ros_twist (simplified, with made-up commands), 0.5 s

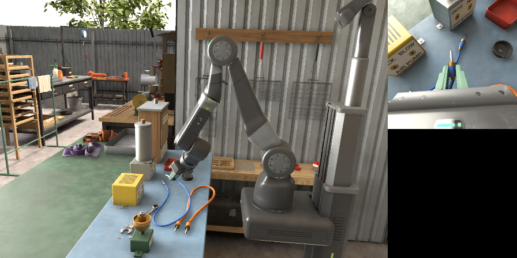R 465 -137 83, 51 -42 -75, -64 -77 0, 15. Base. Camera 286 1050 618, 8 -96 -26, -100 -9 3

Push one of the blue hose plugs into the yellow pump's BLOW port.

twist: {linear: {x: 0.036, y: 0.033, z: -0.018}, angular: {x: 0.02, y: 0.04, z: 0.70}}
gripper: {position: 0.000}
cmd_vel: {linear: {x: 0.000, y: 0.000}, angular: {z: 0.000}}
